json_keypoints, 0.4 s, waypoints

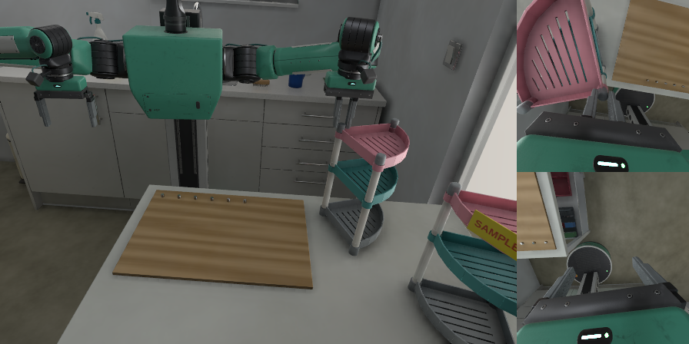R 435 -250 234, 0 0 -100, 0 -100 0, 110. L 563 463 297, 1 0 -100, -13 -99 0, 19. Base. Camera 1355 165 631, -85 10 -52, 9 99 5
{"right": {"points": [435.2, -249.7, 354.4, 434.8, -184.8, 234.3, 434.8, -314.8, 234.4]}, "left": {"points": [562.4, 463.4, 417.3, 560.6, 443.3, 297.3, 565.8, 482.4, 297.2]}, "base": [0.0, 0.0, 0.000]}

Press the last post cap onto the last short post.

{"right": {"points": [433.7, -251.2, 354.7, 433.5, -186.2, 234.8, 433.5, -316.2, 234.7]}, "left": {"points": [561.8, 462.2, 422.8, 561.0, 452.2, 302.8, 563.6, 472.4, 302.9]}, "base": [0.1, 0.0, 0.000]}
